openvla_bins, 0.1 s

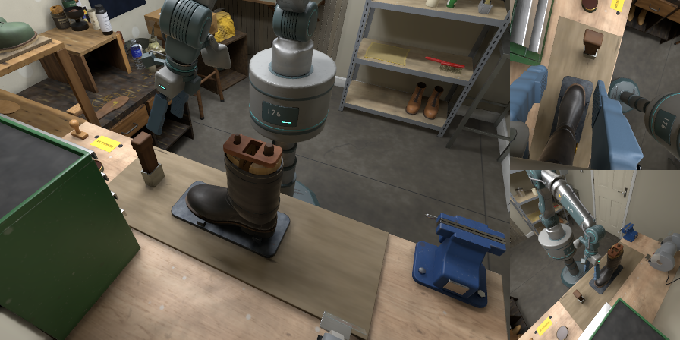R -200 -145 750, -30 53 80, 46 -65 60, 72. Base. Camera 1627, 1 -70 -72

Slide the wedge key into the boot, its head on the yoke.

113 126 138 127 128 128 204 128 128 128
